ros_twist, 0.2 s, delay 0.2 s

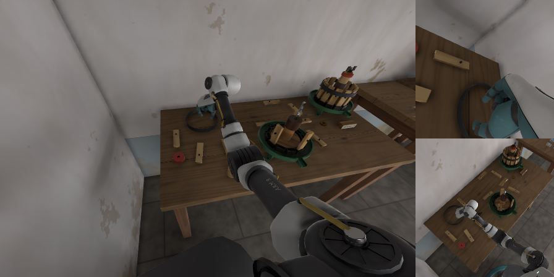R 664 -322 135, 12 -17 -98, 73 69 -3, 23, tips 15 21 124, 15 74 126, 6 44 74, -10 41 66, -22 39 60. Base. Head -26 43. Camera 99 -41 632, 61 -32 -72, -44 -90 3

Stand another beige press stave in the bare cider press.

twist: {linear: {x: 0.000, y: 0.000, z: 0.000}, angular: {x: 0.00, y: 0.00, z: 0.00}}
gripper: {position: 0.022}
thumb: {thumb_x: 0.000, thumb_y: 0.000, thumb_z: 0.000}
index: {index_x: 0.000, index_y: 0.000, index_z: 0.000}
middle: {middle_x: 0.000, middle_y: 0.000, middle_z: 0.000}
ring: {ring_x: 0.000, ring_y: 0.000, ring_z: 0.000}
little: {little_x: 0.000, little_y: 0.000, little_z: 0.000}
cmd_vel: {linear: {x: 0.101, y: -0.014}, angular: {z: 0.24}}
head: {pan: 0.00, tilt: 0.00}
